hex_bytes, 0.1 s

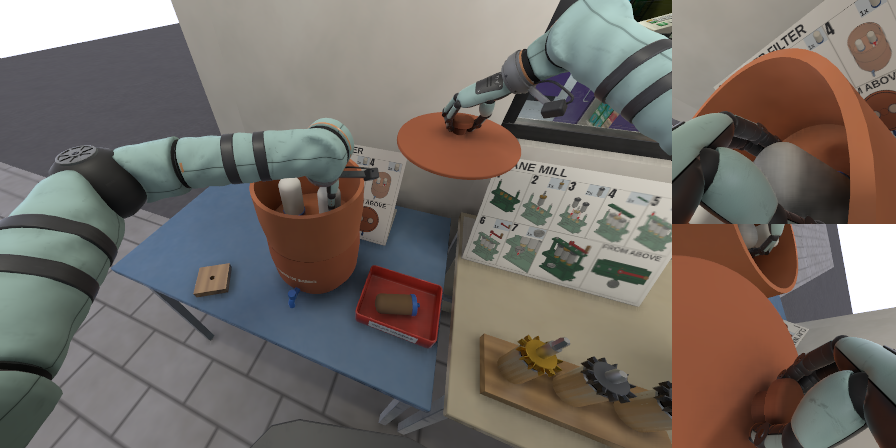R 258 235 506, 12 90 42, -96 0 28, 23, tips 14 20 104, 18 55 105, 4 54 105. L -23 364 425, 1 100 -1, 17 -1 -99, 57, tips 13 -4 105, 18 -74 105, 4 -74 106. Base. Head 8 38. Camera 653, -1 72 69, 100 2 0

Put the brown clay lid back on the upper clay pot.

7FF7FC802800800800E868008008008008008008008008007F97F780380C80D55C49E800800800800800800800800800800800800800800
